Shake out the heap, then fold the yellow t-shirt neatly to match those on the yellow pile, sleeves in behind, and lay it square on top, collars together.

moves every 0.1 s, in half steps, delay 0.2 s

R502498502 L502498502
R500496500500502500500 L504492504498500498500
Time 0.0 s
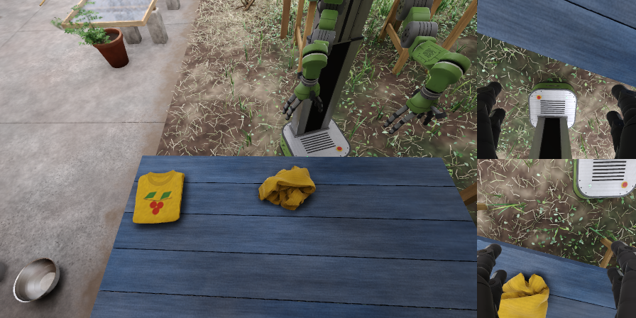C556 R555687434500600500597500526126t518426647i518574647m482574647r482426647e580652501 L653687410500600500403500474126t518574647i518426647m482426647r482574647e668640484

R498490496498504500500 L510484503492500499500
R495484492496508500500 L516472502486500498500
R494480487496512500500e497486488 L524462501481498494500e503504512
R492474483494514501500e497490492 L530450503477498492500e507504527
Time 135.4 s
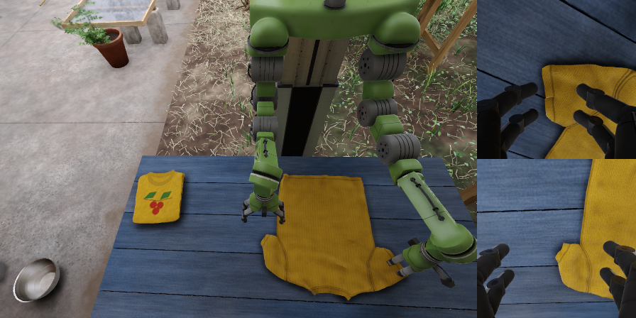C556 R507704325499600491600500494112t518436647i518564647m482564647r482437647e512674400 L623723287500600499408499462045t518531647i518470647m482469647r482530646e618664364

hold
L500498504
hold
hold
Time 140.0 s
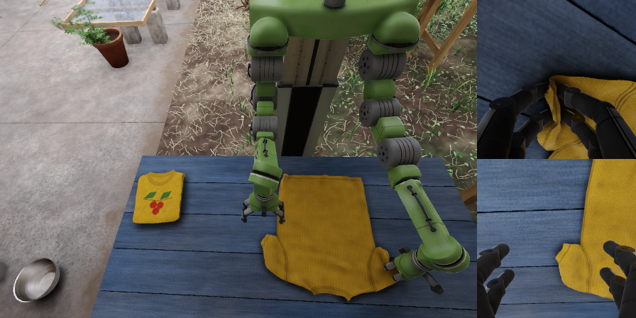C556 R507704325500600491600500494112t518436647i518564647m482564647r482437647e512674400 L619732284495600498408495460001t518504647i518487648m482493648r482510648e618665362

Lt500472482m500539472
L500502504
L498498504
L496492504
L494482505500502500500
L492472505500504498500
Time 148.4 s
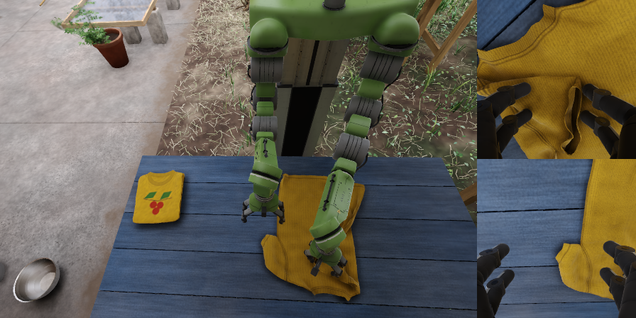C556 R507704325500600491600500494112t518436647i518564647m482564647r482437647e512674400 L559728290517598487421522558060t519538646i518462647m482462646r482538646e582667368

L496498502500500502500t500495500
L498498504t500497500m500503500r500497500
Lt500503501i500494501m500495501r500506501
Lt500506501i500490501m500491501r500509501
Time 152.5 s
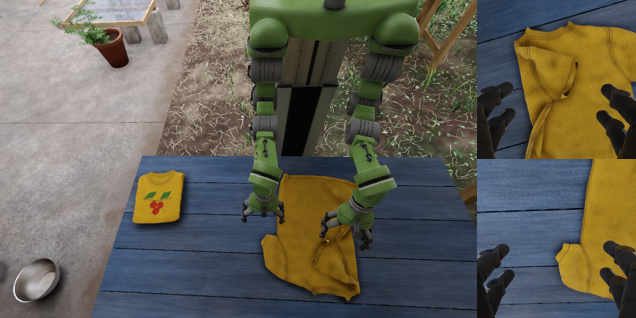C556 R507704325500600491600500494112t518436647i518564647m482564647r482437647e512674400 L572694305491595470405501532105t519561647i518440647m482439647r482561647e599670389

L537466524488486503500
L535466526488486503500
L535466526486486502500
L535466526486486502500
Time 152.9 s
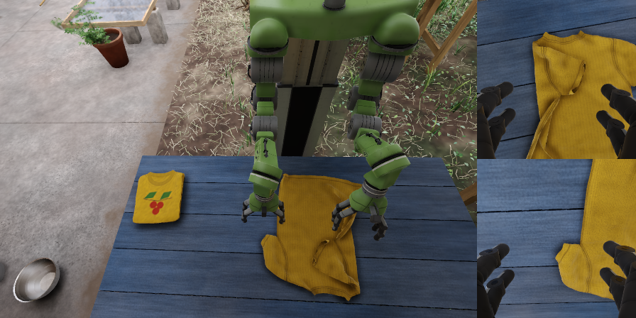C556 R507704325500600491600500494112t518436647i518564647m482564647r482437647e512674400 L579686310490591460403500523105t519561647i518440647m482439647r482561647e603673397

L535466526486484502500
L535466526486484502500
L531470523488486501500
L528474519490490501500
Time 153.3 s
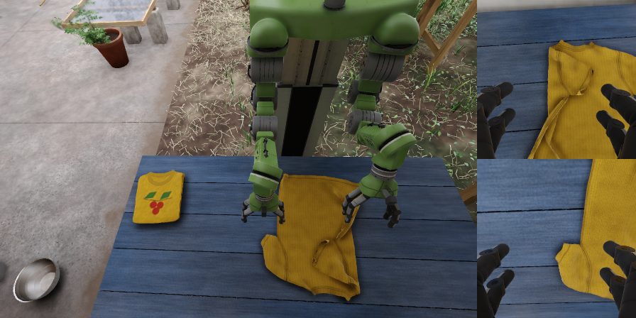C556 R507704325500600491600500494112t518436647i518564647m482564647r482437647e512674400 L587679315494586449401500511105t519561647i518440647m482439647r482561647e606675404

L522480516492492501500
L513486513494494501500
L507492507
hold
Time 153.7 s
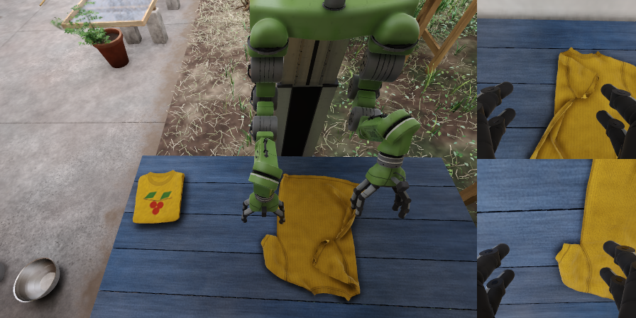C556 R507704325500600491600500494112t518436647i518564647m482564647r482437647e512674400 L592674318497582443400500505105t519561647i518440647m482439647r482561647e607676408

hold
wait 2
R500500500500498500500t500503500i500498500m500497500r500503500 L504502504t500497500i500502500m500501500r500498500
R500502498t500508500i500492500m500492500r500508500 L509506505502502502500t500491500i500507500m500507500r500492500e504508496
R501504494502498500500t500512500i500488500m500488500r500512500e500500496 L513508507504504504500t500488500i500511500m500511500r500489500e505510491
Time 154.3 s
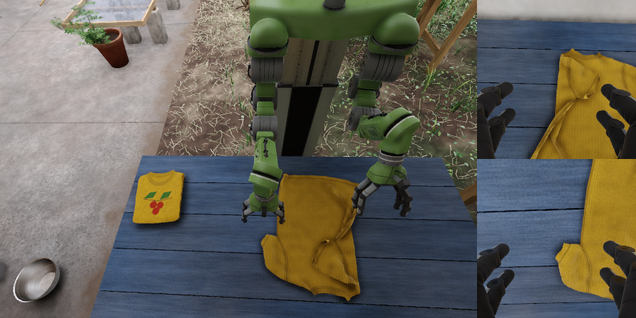C556 R507704325500600491600500495112t518436647i518564647m482564647r482437647e512674400 L592674318497582443400500505105t519561647i518440647m482439647r482561647e607676408

R501506490502498498500i500488500m500488500r500512500e499494494 L517512506504504504500i500511500m500511500r500489500e507510493
R501506488502498498500t500507500i500488500m500488500r500512500e498496486 L521516508506506503500t500494500i500511500m500511500r500489500
R501508488502496498500t500504500i500488500m500488500r500512500e498500484 L523518510509508505500t500496500i500511500m500511500r500489500
R502508486t500504500i500488500m500488500r500512500e498500484 L523516512507508505500t500496500i500511500m500511500r500488500
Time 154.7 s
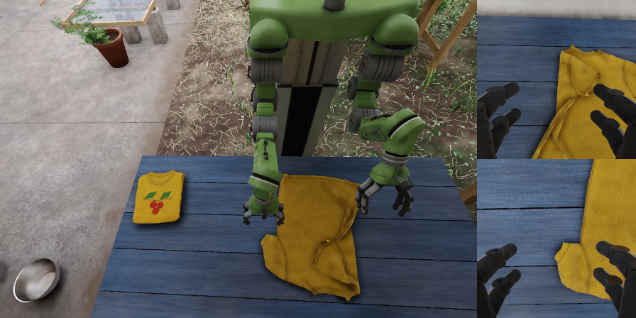C556 R507706323501600492600499496089t518447647i518552647m482552647r482449647e512673398 L595677319494584445400497508083t519550647i518451647m482449647r482550647e609678408

R502510486500496498500t500506500i500488500m500488500r500512500e498498486 L523516512507508505500t500494500i500510500m500511500r500489500
R501512488502496498500t500508500i500488500m500488500r500512500 L523518510507508505500t500493500i500505500m500505500r500495500
R500508486500496500500t500509500i500488500m500488500r500512500 L523518510506506503500t500492500i500504500m500505500r500496500
R500510486500496498500t500509500i500488500m500488500r500512500 L523520510508506503500t500500499m500502500
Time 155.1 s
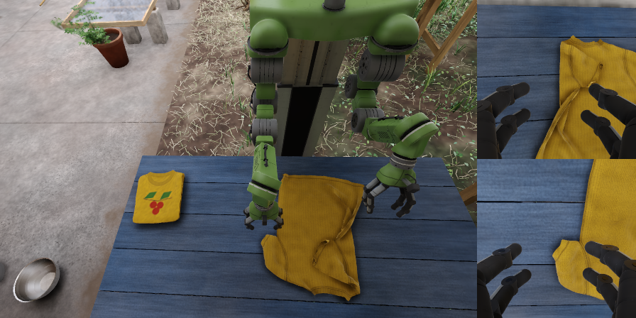C556 R508708319502600494600498500069t518453647i518539647m482538647r482462647e511673395 L600681321487586451401493514065t519544647i518463647m482462647r482537647e612678410

R502510486502496498500t500511500i500495500m500495500r500505500 L523518510509508505500t500494499i500513498m500513498r500487498
R500510486502496498500t500512500i500495500m500495500r500505500 L523518510507508505500t500498500i500501500m500502500r500499500
R500508486t500512500i500497500 L523518510507508505500t500495500
R501508488500496498500t500505498i500488497m500488497r500511497 L523516512508508503500
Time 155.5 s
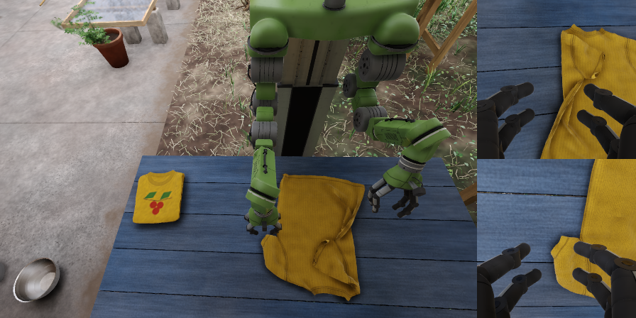C556 R508710316504600495600496503046t518465647i518528647m482527647r482473647e511673391 L605685323481588457402488519053t519538646i518469646m482469646r482530646e615678411

R501508488t500502500i500498500m500499500r500501500 L525516511508506503500m500497500
R501510488502496498500t500504499i500496499m500496499r500504499 L523518510507506505500
R502510486502496498500t500511498i500490497m500490497r500510497 L523518510507508505500
R502510486t500502501i500503501m500503501r500497501 L523518510507508505500
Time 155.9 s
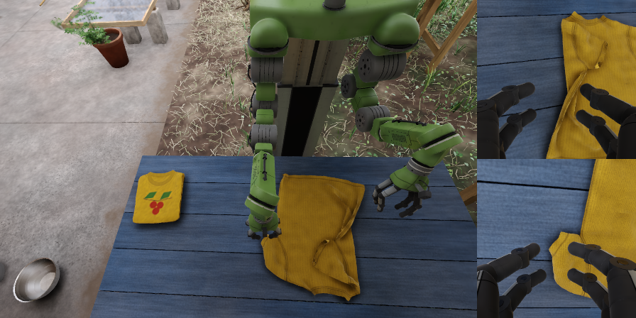C556 R508713312505600496600495505032t518473646i518521646m482521646r482479646e511673388 L610689325476590463404484523053t519535646i518466647m482466647r482534647e617677411

R500510486500496498500 L523518510506508503500
R500508486502496498500 L523516510506506503500
R501508488502496498500t500498500 L523516510509506505500
R501510488 L523518512509508505500
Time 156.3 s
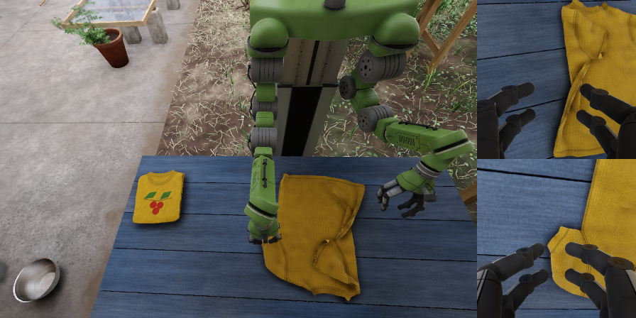C556 R508715309507600498599493508029t518477647i518522646m482522646r482478646e510673384 L615694327471591469406479528053t519535646i518466647m482465647r482534647e619677410

R500510486500496498500 L523518512506508503500
R500508486502496498500 L523518510506508503500
R500508486502496498500 L523518510509508505500
R500510486 L521518510509506505500
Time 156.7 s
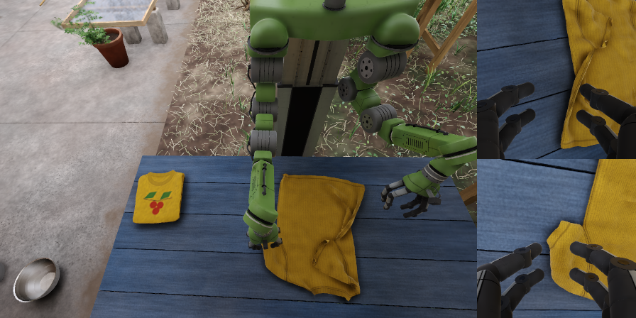C556 R508718305509600499599492511032t518476647i518524647m482524647r482476647e510672380 L621698329466591476409474532053t519535646i518466647m482465647r482534647e622676409

R501510488500496500500 L523518510506506503500
R501508490500496498500 L521516510504506504500
R499506490500498498500 L517512508504506504500
R499504492500498500500 L513510507504504502500
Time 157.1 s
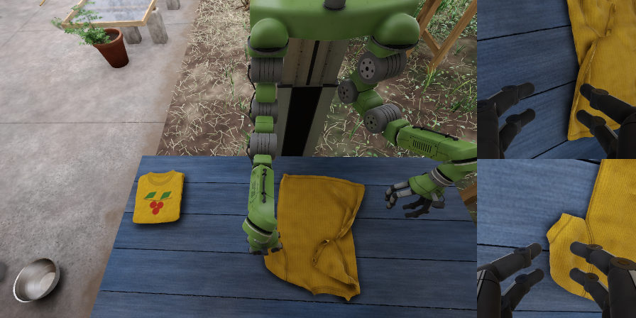C556 R509720302509600501599491513032t518476647i518524647m482524647r482476647e509672377 L626702330462591483412469535053t519535646i518466647m482465647r482534647e624674408

R500504496500498500500 L509506505504502502500
hold
hold
hold
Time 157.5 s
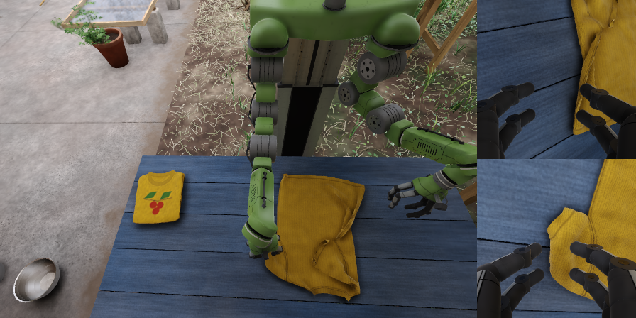C556 R509722300510599502598490515032t518476647i518524647m482524647r482476647e509671375 L628704331459590487413466536053t519535646i518466647m482465647r482534647e625673407

hold
L500500502
L498500502
hold
hold
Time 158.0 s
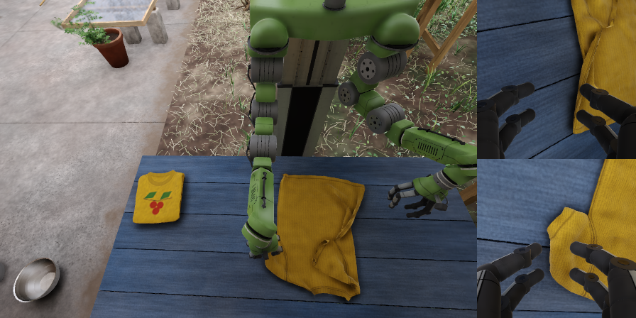C556 R509722300510599501598490515032t518476647i518524647m482524647r482476647e509671375 L628704331460591487413466536053t519535646i518466647m482465647r482534647e625673407

hold
R500502502
R500506502
R500510502
R500514504
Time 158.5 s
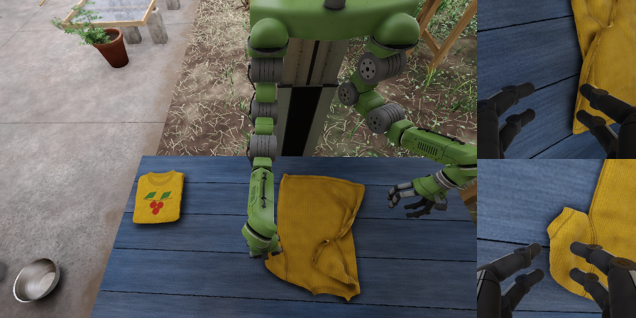C556 R509722300510599501598490515032t518476647i518524647m482524647r482476647e509672375 L628704331460591487413466536053t519535646i518466647m482465647r482534647e625673407

R502520504
R502522502
R502520502500500500500
R502520502
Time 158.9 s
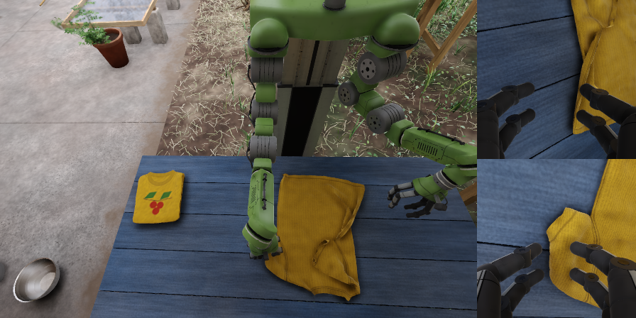C556 R509726300510599502598490515032t518476647i518524647m482524647r482476647e509674376 L628704331460591487413466536053t519535646i518466647m482465647r482534647e625673407

R500520502
R500516502
R500512502
R500508502
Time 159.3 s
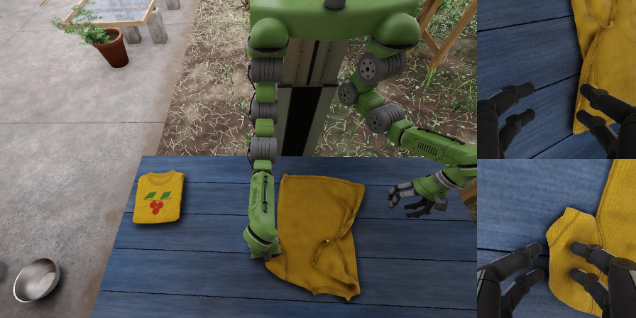C556 R509731300510599502598490515032t518476647i518524647m482524647r482476647e509676376 L628704331460591487413466536053t519535646i518466647m482465647r482534647e625673407

hold
R502502504
hold
hold
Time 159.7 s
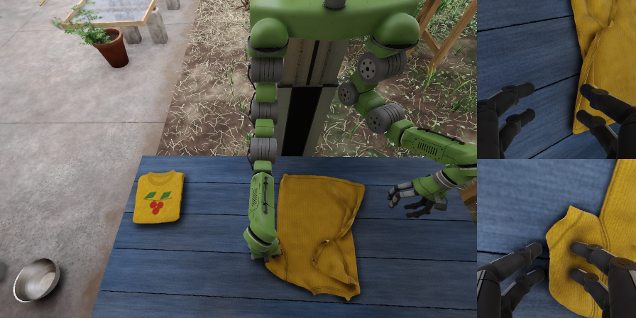C556 R509732300510599501598490515032t518476646i518524647m482524647r482476647e510676376 L628704332460591487413466536053t519535646i518466647m482465647r482534647e625673407

R502502504t500503500i500497500m500497500r500502500
R504502504500500500500t500505500i500494500m500495500r500505500
R506502503m500495500
R506502503500500502500t500505500i500494500m500495500r500505500
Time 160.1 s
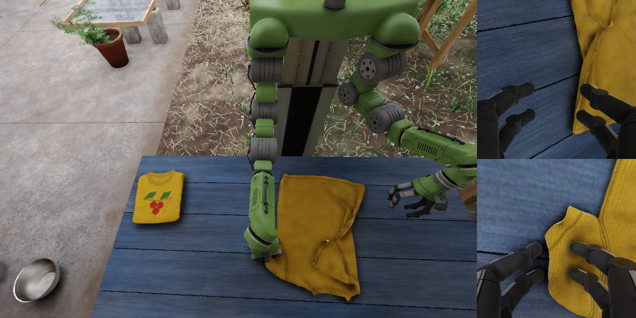C556 R510732300510600501598490515028t518478646i518522647m482522647r482477646e510677376 L628704331460591487413466536053t519535646i518466647m482465647r482534647e625673407

R506500503t500505500i500494500m500495500r500505500
R506500503i500494500m500495500r500505500
R504500504500500502500t500505500i500494500m500495500
R504500504t500505500i500494500m500495500r500505500
